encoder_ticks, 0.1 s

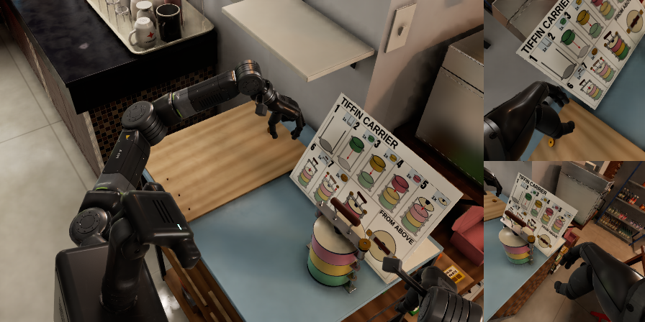R joints 117 46 -57 79 -84 92 -160, 585 -227 256, -11 27 -96, 92 39 0, 35, tips 15 22 124, 23 71 125, 6 71 125, -10 40 66, -22 39 59. L joints 119 55 -79 72 91 -75 0, 655 362 146, 0 -1 -100, -95 32 0, 38, tips 15 -20 125, 24 -73 126, 6 -73 126, -10 -40 66, -21 -40 59. Torso joints 117. Base. Camera 111 -484 1088, 30 62 -73, 90 -43 1
3384,2573,1403,2946,1096,3097,230,35,15,22,124,23,71,125,6,71,125,-10,40,66,-22,39,59,3399,2672,1147,2872,3086,1191,2046,38,15,-20,125,24,-73,126,6,-73,126,-10,-40,66,-21,-40,59,117,0,0,2048

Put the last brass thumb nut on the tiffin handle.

3385,2573,1403,2945,1096,3098,230,35,15,22,125,23,72,125,6,72,125,-10,40,66,-21,39,60,3360,2686,1157,2795,3085,1219,1968,38,15,-20,125,24,-73,126,6,-73,126,-10,-40,65,-22,-39,58,117,0,0,2048
